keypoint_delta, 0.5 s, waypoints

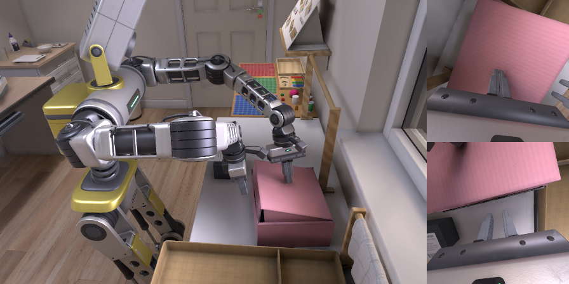R 57 666 740, 19 98 -1, -5 0 -100, 21. L 202 660 766, 11 96 -27, -98 6 -19, 0. Base. Camera 810, -3 55 83, 100 6 0

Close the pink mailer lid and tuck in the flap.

R494494500499501500499501500 L500504500495501499504500501 B500500500
